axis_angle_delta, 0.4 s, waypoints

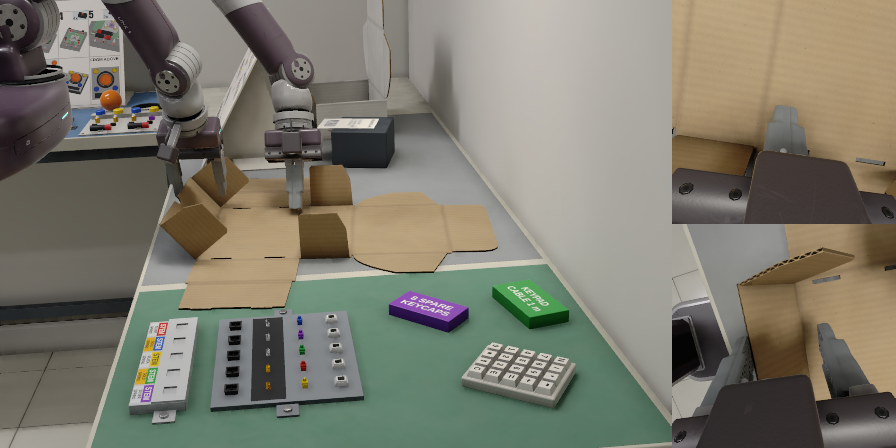R 362 58 64, 1 35 -94, 100 -1 1, 62. L 515 89 20, 1 -43 -90, -100 1 -1, 0. Base. Camera 644 -1332 513, -4 94 -35, 100 3 -4

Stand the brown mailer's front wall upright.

right position: 3.7 -0.1 1.2; rotation: 0.98 0.15 -0.12 4.0; gripper: 3.8
left position: -0.3 -0.1 -0.8; rotation: 0.02 1.00 0.05 0.7; gripper: 0.0
base: 0.0 0.0 0.0
